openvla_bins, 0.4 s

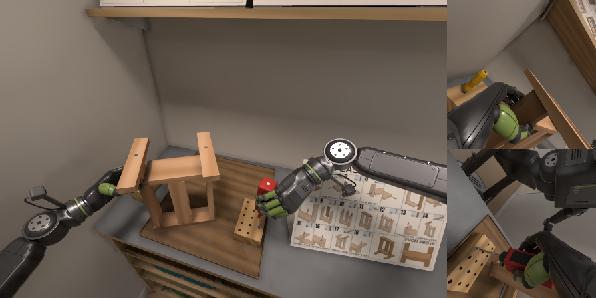R 126 151 517, -58 32 74, -47 61 -64, 36, tips 15 22 124, 22 73 125, 4 72 125, -12 70 122, -27 68 109. L -243 83 524, 98 -13 17, 21 61 -76, 53, tips 15 -14 124, 22 -81 126, 4 -82 125, -12 -82 122, -27 -77 109. Base. Head -13 38. Camera 639, 0 -79 -61

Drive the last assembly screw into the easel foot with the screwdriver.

128 123 124 128 128 128 55 128 128 128 128 128 128 128 128 128 128 128 128 128 128 128 128 128 128 128 128 128 102 128 128 128 128 128 128 128 128 128 128 128 128 128 128 128 128 128 128 128 128
